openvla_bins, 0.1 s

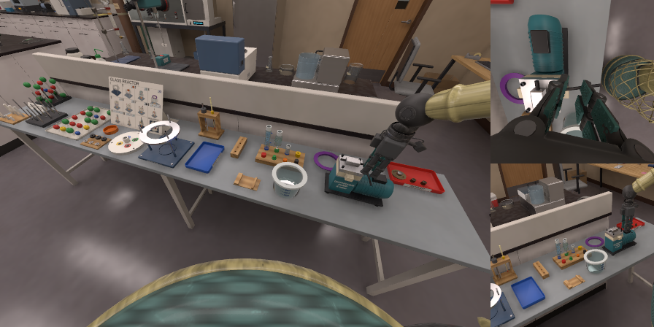R 454 20 635, 0 69 72, -59 58 -56, 24. Base. Head 0 46. Camera 691, 0 -70 -72

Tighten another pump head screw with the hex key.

128 128 128 128 99 97 55 128 128 128 128 128
